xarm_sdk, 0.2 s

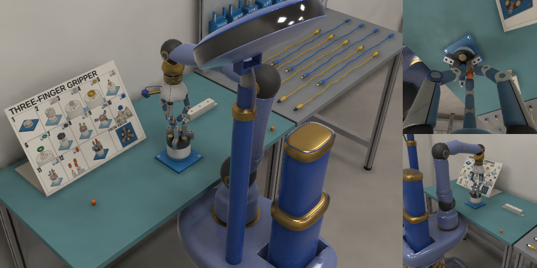R 346 -5 159, 3 0 -100, 51 -86 2, 19, tips 0 -17 146, 15 9 146, -15 8 146. Base. Camera -679 967 1170, 54 -58 -61, -73 -68 1
arm.set_servo_cartesian([346.1, -4.7, 158.5, 179.1, -1.1, 30.8])
arm.set_gripper_position(112)
arm.move_thumb(0.0, -17.1, 146.1)
arm.move_index(15.3, 8.6, 146.4)
arm.move_middle(-15.3, 8.4, 146.2)
base.move(0.0, 0.0, 0.0)

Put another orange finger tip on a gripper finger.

arm.set_servo_cartesian([346.1, -4.7, 158.7, 179.0, -1.1, 30.8])
arm.set_gripper_position(127)
arm.move_thumb(0.0, -19.0, 146.1)
arm.move_index(16.0, 9.4, 146.3)
arm.move_middle(-16.0, 9.2, 146.2)
base.move(0.1, 0.0, 0.0)
